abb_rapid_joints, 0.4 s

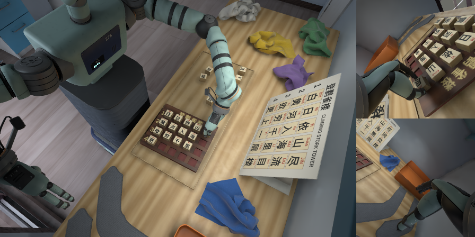R joints 105 125 -71 121 126 -82 48, 419 -425 1084, 0 0 -100, 100 -1 0, 81, tips 13 -10 103, 18 89 104, 3 90 105. L joints 87 40 -77 70 128 -59 -30, 598 38 804, -1 1 -100, -14 99 1, 14, tips 13 -21 104, 13 -58 105, 5 -38 53. Torso joints 166. Base. Camera 710 -331 1580, -28 39 -87, 82 57 -1
T_ROB_R: MoveAbsJ [105.3,125.2,-70.7,120.6,125.8,-81.8,47.6], vmax, fine, tool0;
T_ROB_R: g_MoveTo 80.6;
T_ROB_R: Set_thumb [12.7,-10.5,103.3];
T_ROB_R: Set_index [17.8,89.1,104.2];
T_ROB_R: Set_middle [3.4,89.7,105.2];
T_ROB_L: MoveAbsJ [87.3,40.1,-76.8,69.5,127.7,-59.3,-29.8], vmax, fine, tool0;
T_ROB_L: g_MoveTo 14.3;
T_ROB_L: Set_thumb [12.6,-20.7,104.4];
T_ROB_L: Set_index [13.1,-57.8,105.2];
T_ROB_L: Set_middle [5.3,-37.6,53.1];
Set_torso [166.0];
Set_base [0.0,0.0,0.0];

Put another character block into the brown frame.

T_ROB_R: Set_thumb [12.6,-10.3,103.3];
T_ROB_R: Set_index [17.8,89.0,104.3];
T_ROB_R: Set_middle [3.4,89.6,105.3];
T_ROB_L: MoveAbsJ [87.3,40.0,-76.8,69.4,127.7,-59.3,-29.8], vmax, fine, tool0;
T_ROB_L: g_MoveTo 17.1;
T_ROB_L: Set_thumb [12.9,-18.5,104.4];
T_ROB_L: Set_index [12.8,-59.8,105.2];
T_ROB_L: Set_middle [5.3,-38.3,52.3];
Set_base [0.2,0.0,0.0];
